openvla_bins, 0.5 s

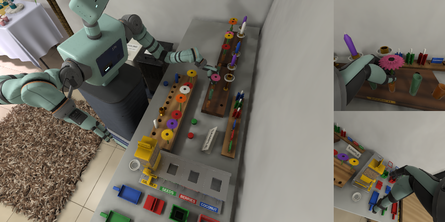R -228 65 583, 9 49 87, 84 44 -33, 81, tips 13 -10 103, 18 89 104, 3 90 105. L 276 -167 1030, 18 94 28, -98 19 -1, 2, tips 13 -33 105, 18 -47 105, 3 -48 105. Base. Camera 898, -7 -54 -84

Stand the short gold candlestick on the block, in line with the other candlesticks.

128 128 128 128 128 128 255 128 128 128 128 128 128 128 128 128 128 128 128 128 128 128 16 127 130 128 128 127 128 128 126 128 128 128 128
